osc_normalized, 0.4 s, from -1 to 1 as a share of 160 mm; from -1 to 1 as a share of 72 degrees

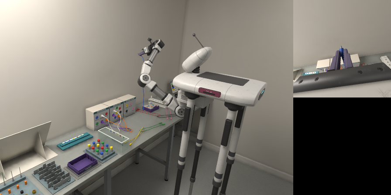R 771 -139 665, 87 0 -48, 0 -100 0, 11. Base. Camera -394 1360 966, 54 -76 -35, -80 -60 6

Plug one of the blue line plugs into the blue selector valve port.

[0.000, 0.000, 0.000, 0.000, 0.000, 0.000, 1.00, 0.000, 0.000, 0.000]
